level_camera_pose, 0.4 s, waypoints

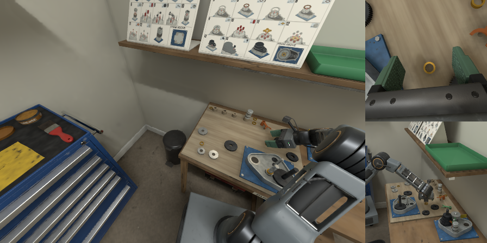R 485 544 395, -52 71 48, 68 0 74, 81. Base. Camera 1408, 0 72 69, 100 0 0
R621636349448571548568500574081 B500500500

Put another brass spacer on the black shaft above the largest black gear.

R621643348448571548568500574041
